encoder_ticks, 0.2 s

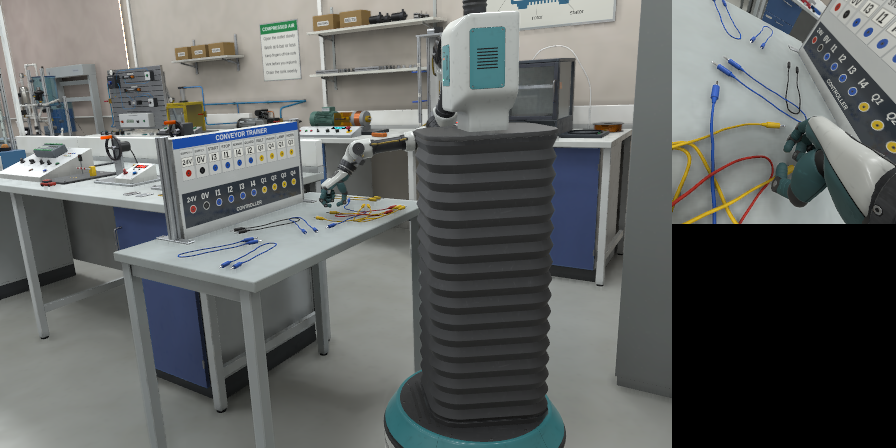R joints -9 40 95 53 -49 -16, 397 -406 808, -2 7 -100, 97 25 0, 8, tips 18 31 106, 18 63 107, 6 44 74, -10 40 66, -22 39 60. Torso joints 432. Base. Camera 424 1598 1256, -1 -97 -25, -100 3 -6
1950,2501,3124,2649,1485,1870,8,18,31,106,18,63,107,6,44,74,-10,40,66,-22,39,60,432,0,0,2048

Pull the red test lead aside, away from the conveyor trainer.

1959,2453,3098,2618,1490,1844,8,18,30,106,18,64,107,6,44,74,-10,41,66,-21,39,60,432,0,0,2048
